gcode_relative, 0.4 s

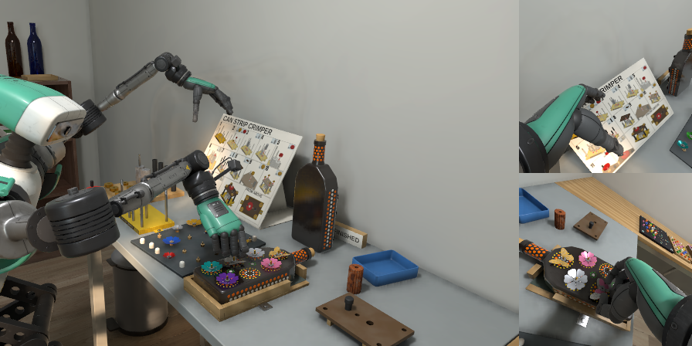R 601 -264 73, 17 5 -98, 32 -95 1, 10, tips 17 29 106, 18 63 108, 7 44 71, -10 40 63, -21 40 57. L 666 265 295, 20 -31 -93, -98 -4 -19, 96, tips 15 12 123, 21 -106 124, 4 -106 125, -13 -107 122, -28 -104 102. Base. Camera 354 -1146 555, 31 90 -30, 95 -31 4

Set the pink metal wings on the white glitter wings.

T1 G91 G1 X-2.3 Y-1.6 Z-3.0 A0.0 B0.0 C0.9 S8.0
